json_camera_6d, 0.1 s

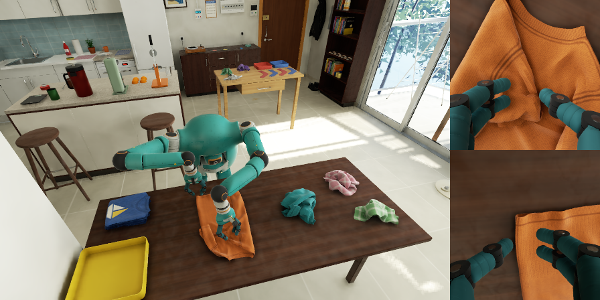R -151 229 1241, 13 80 59, 97 -22 9, 27, tips 0 -23 145, 12 21 147, -12 21 146. L 23 383 1046, 20 87 45, -82 40 -41, 34, tips 0 26 145, 12 -25 147, -12 -25 147. Base. Camera 959, -5 -82 -58
{"right": {"position": [-0.151, 0.229, 1.241], "rotation": [-0.200, -0.560, 0.804, 0.972, -0.219, 0.089], "gripper": 0.027, "thumb": [0.000, -0.023, 0.145], "index": [0.012, 0.021, 0.147], "middle": [-0.012, 0.021, 0.146]}, "left": {"position": [0.023, 0.383, 1.046], "rotation": [0.541, 0.283, -0.792, -0.816, 0.403, -0.414], "gripper": 0.034, "thumb": [0.000, 0.026, 0.145], "index": [0.012, -0.025, 0.147], "middle": [-0.012, -0.025, 0.147]}, "base": [0.000, 0.000, 0.000]}

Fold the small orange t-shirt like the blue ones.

{"right": {"position": [-0.151, 0.229, 1.241], "rotation": [-0.200, -0.560, 0.804, 0.972, -0.219, 0.089], "gripper": 0.027, "thumb": [0.000, -0.023, 0.145], "index": [0.012, 0.022, 0.146], "middle": [-0.012, 0.021, 0.146]}, "left": {"position": [0.025, 0.392, 1.052], "rotation": [0.541, 0.282, -0.792, -0.816, 0.404, -0.413], "gripper": 0.034, "thumb": [0.000, 0.026, 0.145], "index": [0.012, -0.024, 0.147], "middle": [-0.012, -0.025, 0.147]}, "base": [0.000, 0.000, 0.000]}
